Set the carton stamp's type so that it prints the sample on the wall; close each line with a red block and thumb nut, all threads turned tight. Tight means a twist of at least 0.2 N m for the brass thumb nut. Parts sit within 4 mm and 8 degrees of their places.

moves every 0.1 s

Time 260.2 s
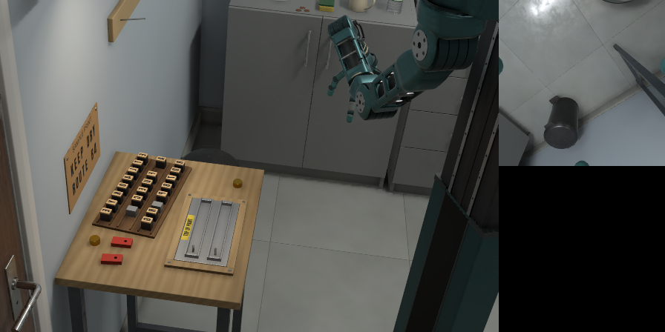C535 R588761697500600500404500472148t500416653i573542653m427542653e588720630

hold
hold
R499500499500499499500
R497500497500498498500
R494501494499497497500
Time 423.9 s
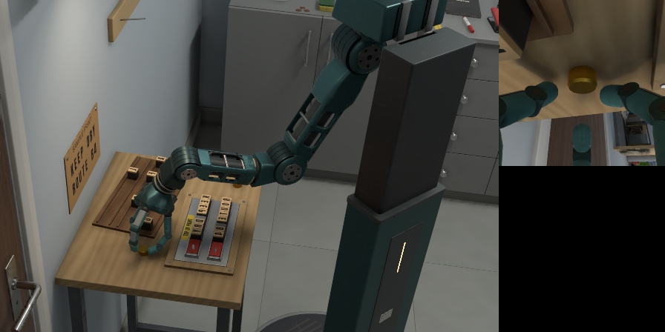C535 R449802581474581448559471425043t500466654i524514652m476514653e536761620

R500472500t500505499e499478500
R500476500t500504499e499479500
R500480500t500502499e500480500
R500480500e500480500
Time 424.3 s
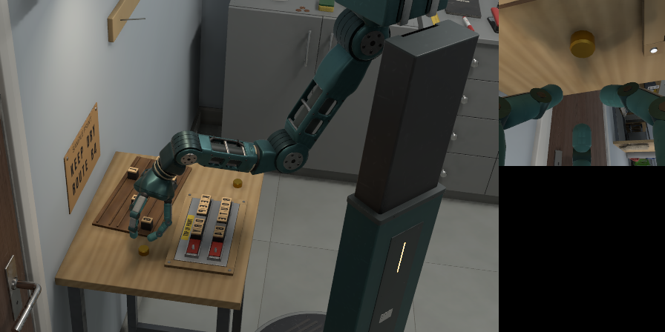C535 R449791581473581448559471425039t500471653i524514652m476514653e536752620

R500480500e500480500
R500481500e500480500
R501481500e501480500
R501485500e501480501
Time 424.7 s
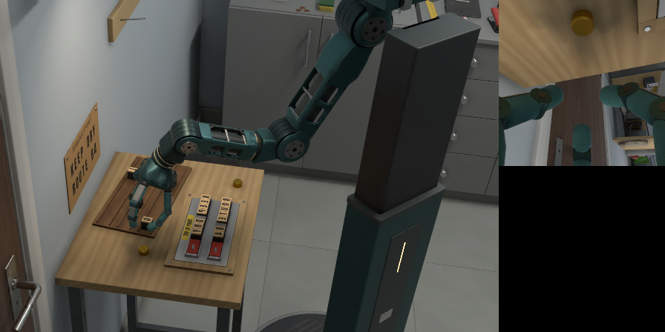C535 R449784581474581448559471425039t500472652i524514652m476514653e536744620

Re501487501
hold
hold
hold
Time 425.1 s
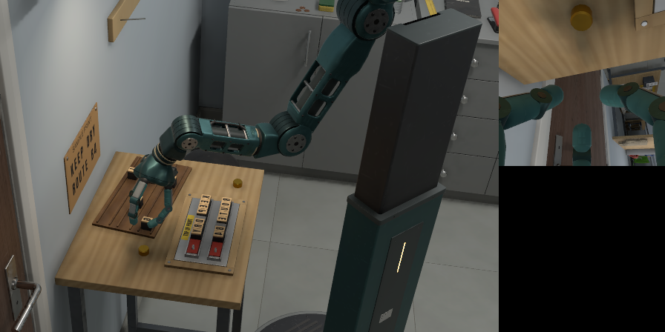C535 R450781581474581448559471425039t500472652i524514652m476514653e537741620

hold
R499503500508488501500t500501500i499500500m501500500
R499508500517475501500t500503499i496498499m505497498
R499511500521469501500t500501500i499500500m501500500
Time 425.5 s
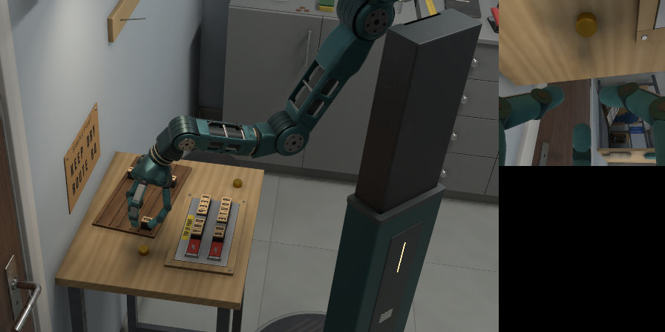C535 R450783581481587454572479433037t500473652i523513652m477513652e534739619

R500512500521469501500
R500512499521469501500
R501511499521469501500
R501511500521469502500
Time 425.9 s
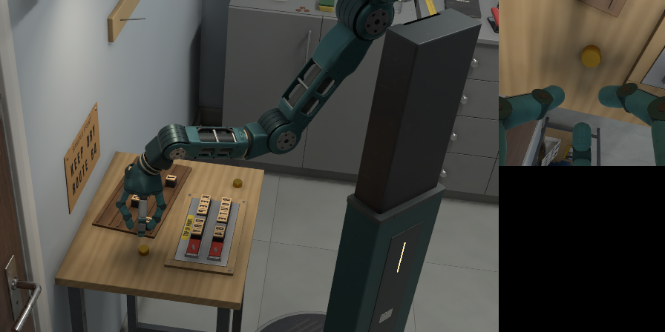C535 R450788582497597477595496468036t500473652i523513652m477513653e529736615

R501512500520470502500
R500518500515478501500
R501525500509487500500
R501525500504495500500
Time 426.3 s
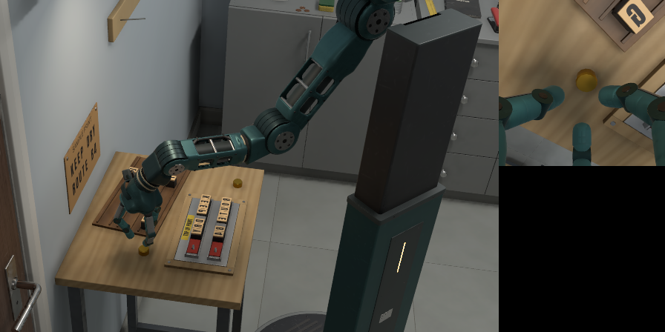C535 R450795582500600498600500498037t500473652i523513652m477513653e527734611

R500519500
R500510500
hold
hold
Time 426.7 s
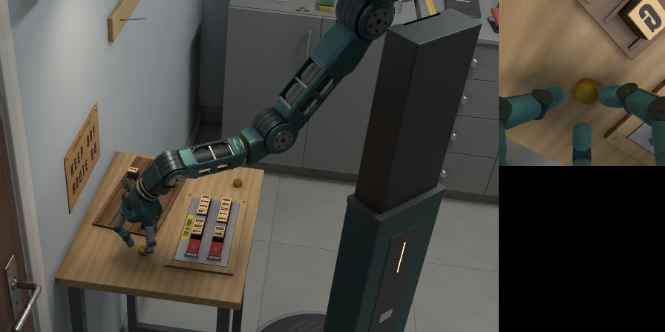C535 R450801582500600500600500501037t500473652i523513652m477513653e527733611

R501505503
R502511505
R502515505
R501514502t500502500i498499500m503498500
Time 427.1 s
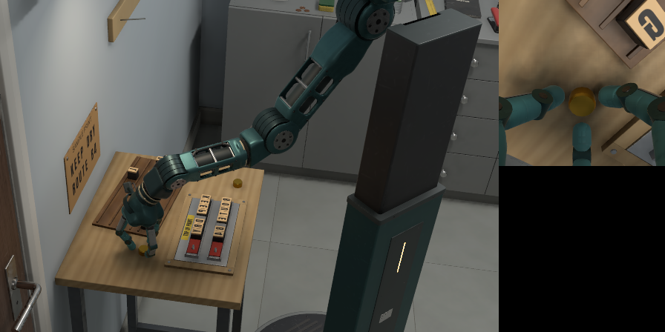C535 R451806584500600500600500501037t500473652i523513652m477513653e527733612

R500509500t500505500i496498500m505497500
R500505499
Rt500505500i496498500m505497500
Rt500505500i496498500
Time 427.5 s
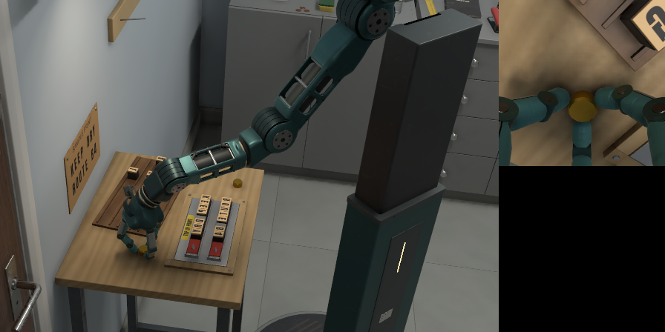C535 R451807583500600500600500501026t500479652i519511652m482510653e526733611

Rt500501500i499499500m501499500
Rt500504499i495497498m505497498
R500501501500500500500t500506497i491495496m509495495
Rt500508496i489494495m511494494
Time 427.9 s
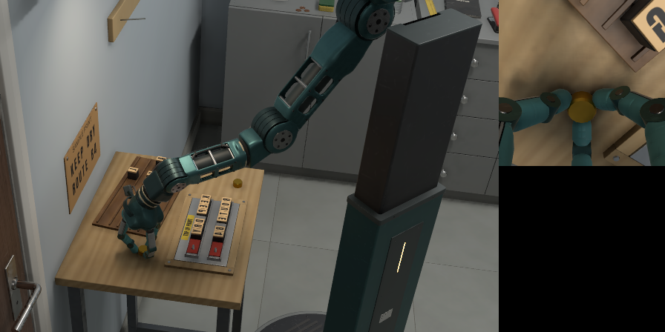C535 R451808584500600500600500501022t500480652i517510652m484509652e526733611

R501499501m510494495
R501492501m509495496
R500483500
R501472500
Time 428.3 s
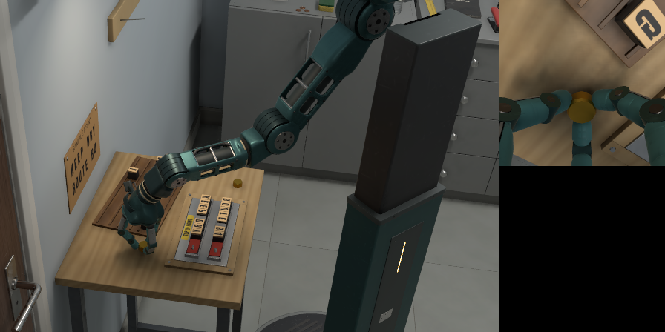C535 R451803584500600500600500501021t500481651i517510652m484509651e528734612

R505467500
R521475500
R537488500
R546497500
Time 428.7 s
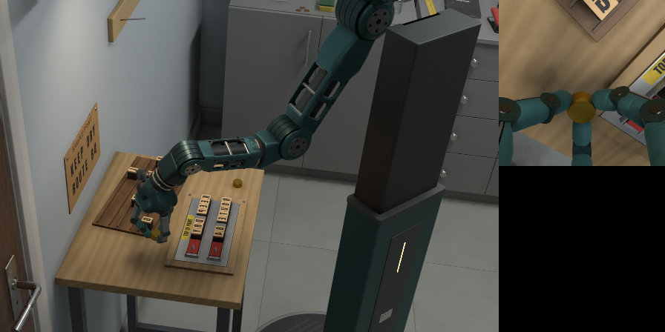C535 R461794584499600500600501501021t500481651i517510652m485509651e536739614

R548500500
R546501500
R541503500
R527508500
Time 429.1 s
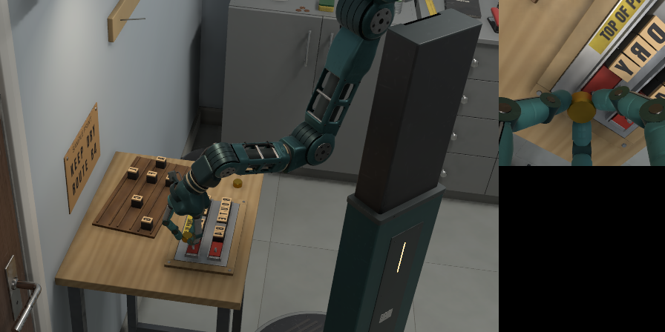C535 R478795583499600500600501501021t500481651i517510652m485509651e551746619

R513513500
R504510500
hold
hold
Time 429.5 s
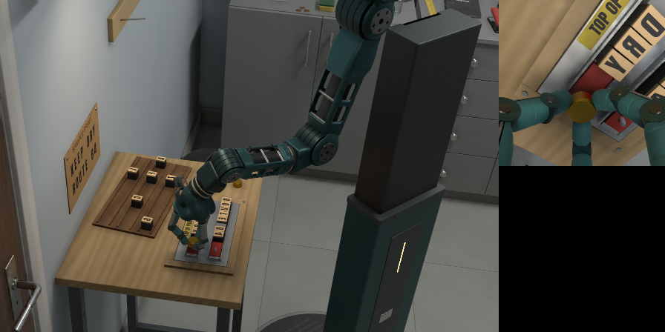C535 R481799583499600500600501501021t500481651i517510652m485509651e554747621

hold
R500501501
R501504502
R501505502
R500505501
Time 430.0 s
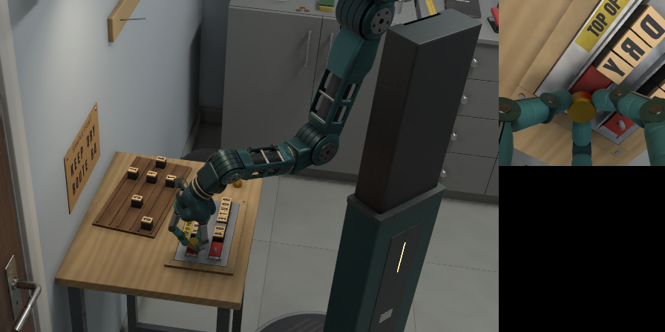C535 R482800584500600500600500501021t500481651i517510652m485509651e554747621

R500505501
R500504500
R500502500
hold
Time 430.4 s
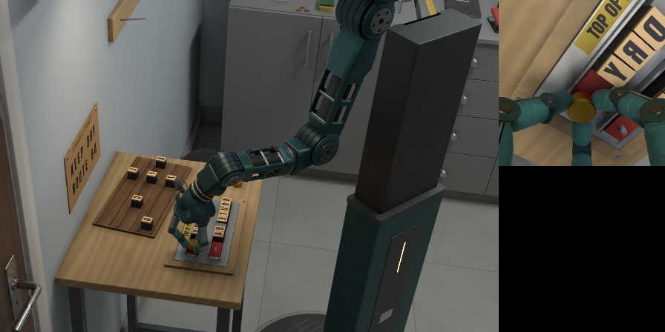C535 R482801584500600500600500501021t500481651i517510652m484509652e554747621

hold
R500500500500523500500
R500500499500547500500
R500500499500559500500i492494495m508494496
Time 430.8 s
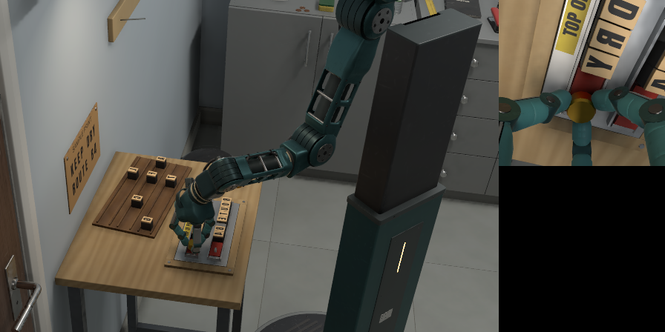C535 R482801584500600500595500469021t500480652i516510652m485509652e552746618

R500500499500560500500i492494495m508494496
R500500499500560500500i492494495m507494496
R500500500500556500500t500506498i494495497m506496497
R500499500500535500500t500502499i498498499m502499499
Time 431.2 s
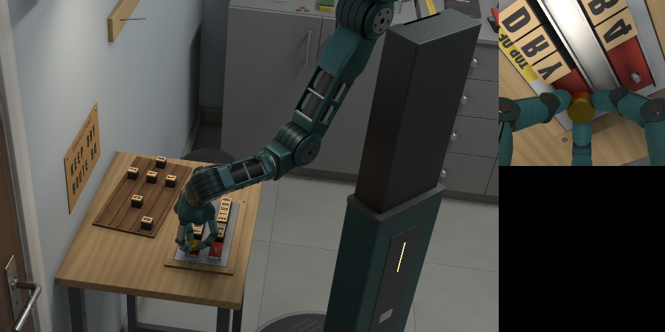C535 R481801584499600500533500406021t500480652i517510651m485509652e541740609

R501499500500510499500t500499500i501500500m499500500
R501499500500478499500t500499500i501501500m499501500
R501499500500454500500t500498500i502501500m498501500
R501498500500443500500
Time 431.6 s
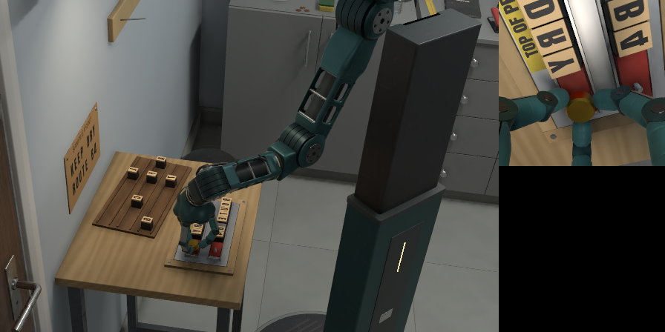C535 R482801584500600500566500425026t500477652i518511651m483510652e544742611

R500499500500441500500i499500501m501499501
R500501501500441501500t500502500i499500500m501499500
R500502501500445501500t500505498i495497498m506497497
R499501500500464501500t500508497i491495495m509495495
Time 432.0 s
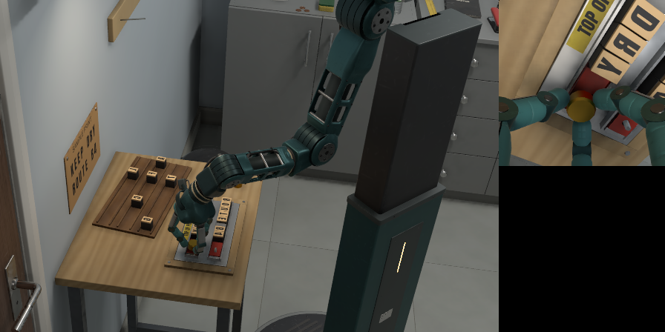C535 R482802584500600500600500496023t500479652i518510651m484509651e553746620

R499500500499490501500t500508497i490494496m509495496
R500500500499522500500i491495496m508495496
R500500500500546500500i491495496
R500500500501557500500
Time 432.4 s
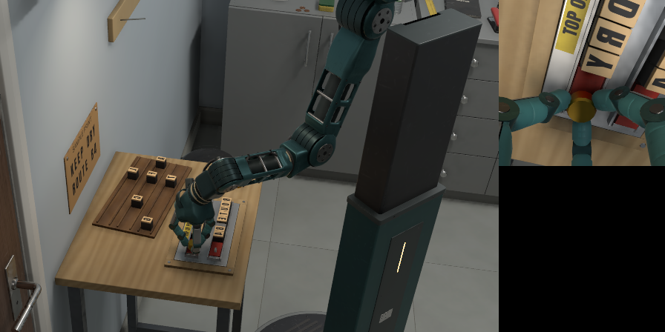C535 R482802584500600499595500468021t500480651i517510651m485509651e552746618

R500500500500559500500
R500500500500560500500
R501499500500556500500t500505498i493496497m506497497
R501499501501535499500t500502499i498499499m502499499
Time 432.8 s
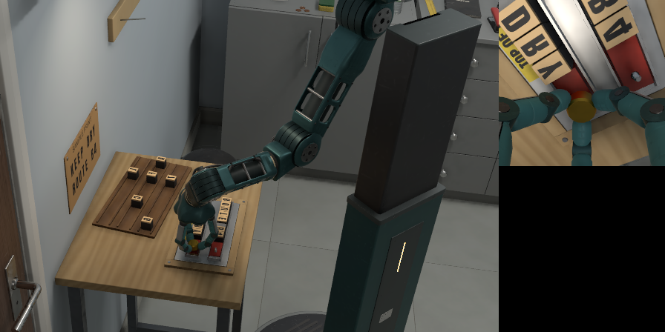C535 R481802584499600500533500406021t500480651i517510651m485509651e541740609

R501498500500509499500t500499500i501500500m499500500
R501498500500478500500t500498500i501501500
R501498500500455500500i501501500m499501500
R501499501500443500500t500499500
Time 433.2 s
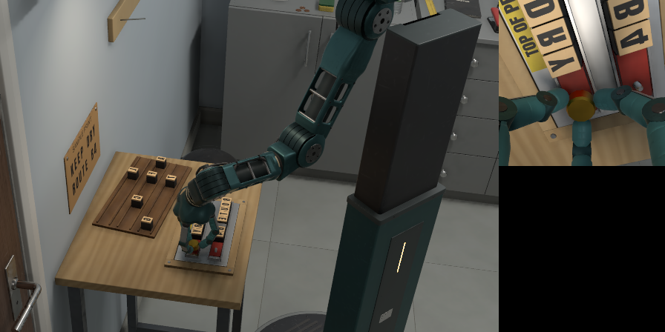C535 R482801584500600500566500425025t500477652i519511652m483510651e544741610

R500500501500441500500t500501501i499500501m498501501
R500501501500440500500t500503501i497499501
R499501500499444501500
R499501500499465501500t500502499i498499499m502499499
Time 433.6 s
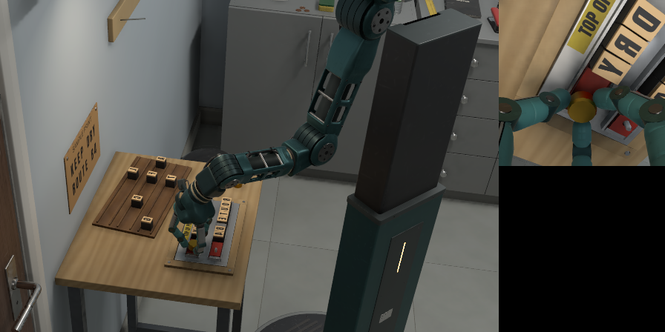C535 R482802584500600500600500496025t500479653i518511653m482510652e553746620

R500500500499491501500t500504498i494496497m507496498
R500500500500522500500t500507496i489494494m511494495
R500500499500545500500t500506497i490494495m509495496
R499500499500557500500t500505498i493496497m506496497
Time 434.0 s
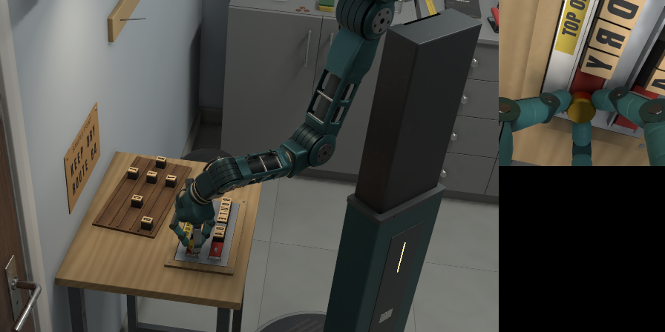C535 R482802584500600500591500459021t500480652i517510652m485509651e552746618

R499500500500559500500t500506498i493496497m507496497
R500499500501560500500t500507497i491495496m508495496
R500499500501556500500t500506498i493496497m506496497
R500499500501536500500t500502499i498499499m502499499
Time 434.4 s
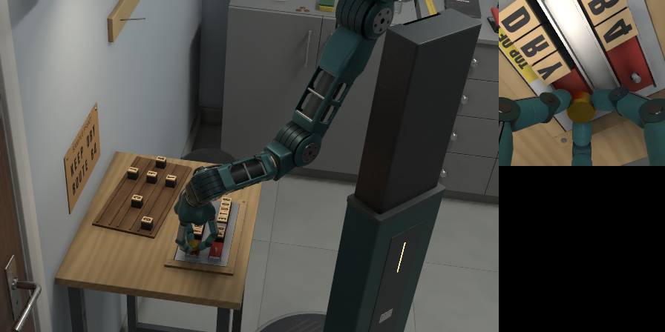C535 R482802584499600500534500406021t500480652i517510652m485509651e541740609

R500498500500510499500t500499500i501500500m499500500
R500498500500479499500t500499500i501501500m499501500
R501499501500455500500t500498500i502501500m498501500
R501499501500442500500m498501500
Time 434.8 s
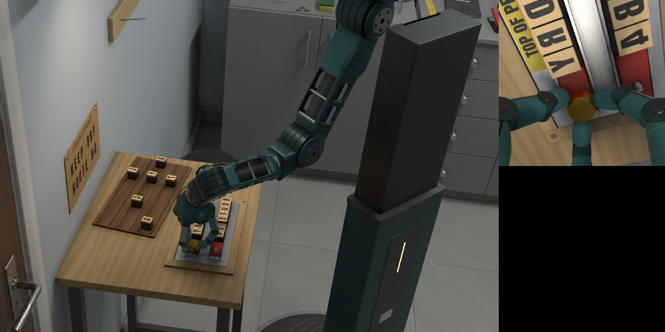C535 R482801584500600500566500425026t500477652i519511652m483510652e544741610

R500500500500440500500m501500501
R500501500500441501500t500503499i496498499m503498499
R500502501500445501500t500506498i492495497m507496497
R500501501500465501500t500509497i488493495m510494495
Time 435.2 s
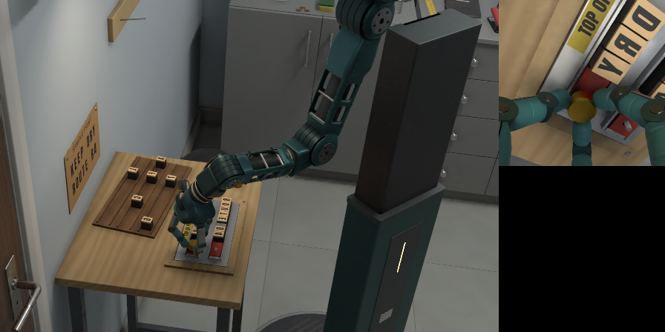C535 R482802584500600500600500495022t500480651i517510652m484509651e553746620

R499500501499491501500i490494495
R500500500499521500500t500505498i492495496m507496497
R500500500500545499500t500503499i494496497m505497498
R500500500500557499500
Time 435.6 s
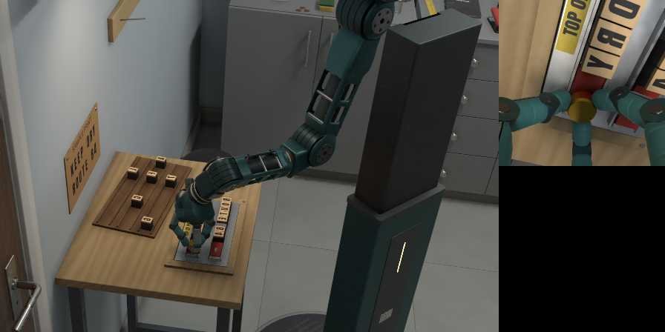C535 R482802584500600499595500469021t500480651i517510652m485509651e552746618

R500500500500560500500t500504498i493496497m506497497
R500500500501560500500t500506498i492495496m507496496
R500500500501556500500t500505498i493496497m506497497
R500499500501535500500t500501499i498499499m502499499
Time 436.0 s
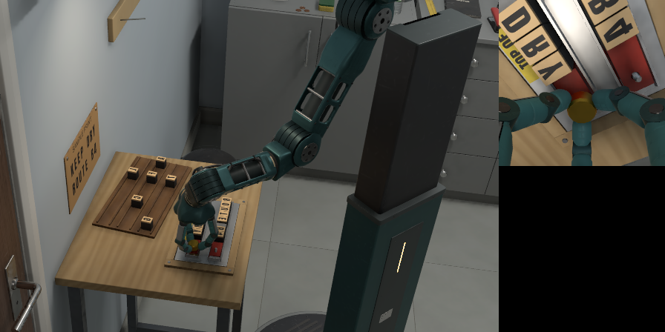C535 R481802584499600500533500406021t500480651i517510652m485509651e541740608

R501498500500509500500t500499500i501500500m499500500
R501498500500478500500t500498500i501501500m499501500
R501499500500454500500t500498500i502501500m498501500
R501499500500443500500
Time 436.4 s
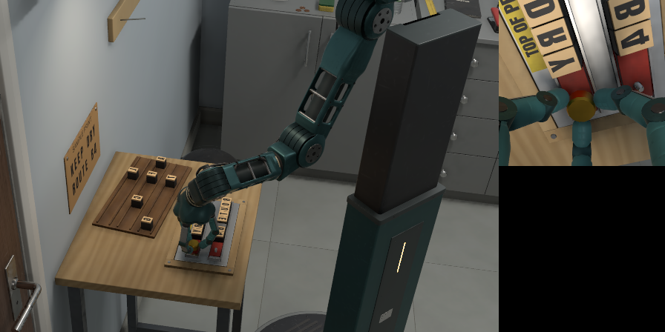C535 R482801584500600500566500425026t500477652i519511652m483510651e544742611

R501499501500441500500t500501501i498499501m501500501
R500501501500441500500t500503501i497498501
R499502501500444500500
R499501500500464501500t500501499i498499499
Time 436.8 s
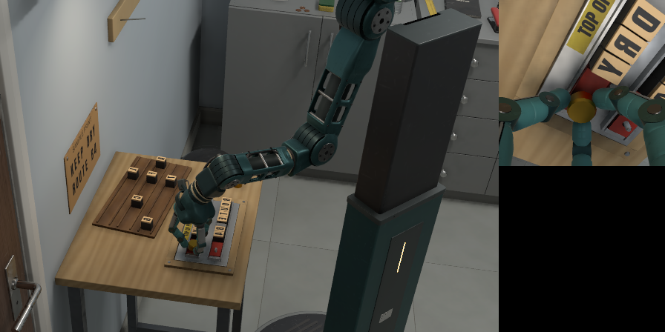C535 R482802584500600501600500496024t500479653i518510653m483510653e553746620

R499500500499491501500t500503498i495497497m505497497
R500500500499522500500t500506497i490494494m509495495
R500500500500546500500t500507497i488493494m510494494
R499500499500557500500i492495496m508495496
